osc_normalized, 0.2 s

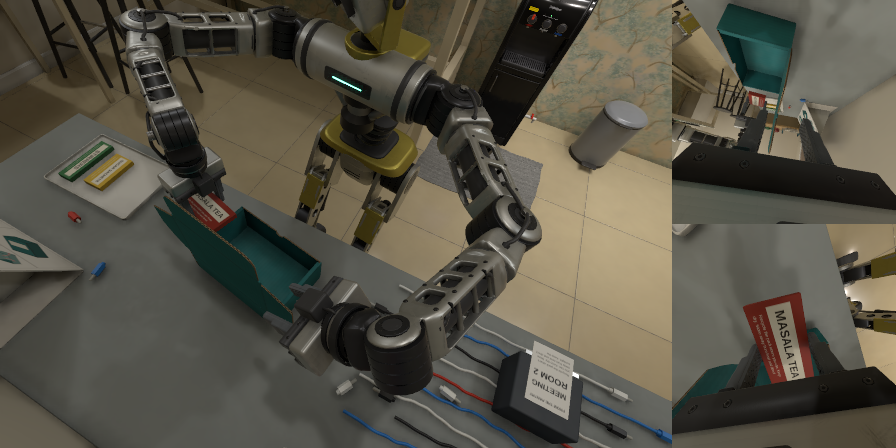R 452 -120 967, 0 0 -100, -99 13 0, 63. L 556 195 1091, -3 -77 -64, 100 -3 -1, 46. Base. Camera 684 328 1579, -49 -26 -83, -57 82 8

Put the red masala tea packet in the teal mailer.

[0.019, 0.278, -0.011, -0.005, -0.008, 0.108, -0.02, 0.000, 0.000, 0.000, 0.000, 0.000, 0.000, 0.17, 0.000, 0.000, 0.000]
